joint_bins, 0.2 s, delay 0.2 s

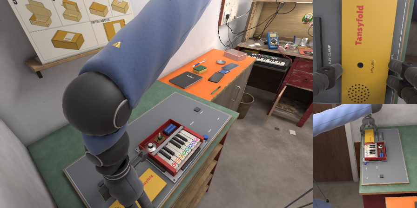R joints 95 3 -114 83 -67 8 17, 772 147 39, -1 0 -100, -90 44 0, 74, tips 0 -49 176, 15 48 178, -15 48 178. Torso joints 723. Camera 629 293 524, 25 -75 -60, -96 -29 -4

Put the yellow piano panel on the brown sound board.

133 136 132 137 124 132 127 99 128 128 128 128 128 128 128 128 128 128
